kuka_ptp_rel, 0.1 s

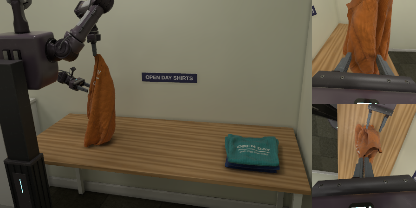R joints 157 37 -134 115 -74 46 -130, 416 -204 601, -1 0 -100, 97 24 -1, 3. L joints 71 31 -106 91 -5 28 -121, 456 -116 362, -9 -95 -31, -100 9 0, 63. Torso joints 943. Base. Camera -1321 -1099 938, 90 27 -33, 27 -96 -5

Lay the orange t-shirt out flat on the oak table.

R: GRIP(2.8)
L: PTP_REL {A1 -0.38, A2 -1.15, A3 0.10, A4 -0.82, A5 0.10, A6 -0.37, A7 0.05}
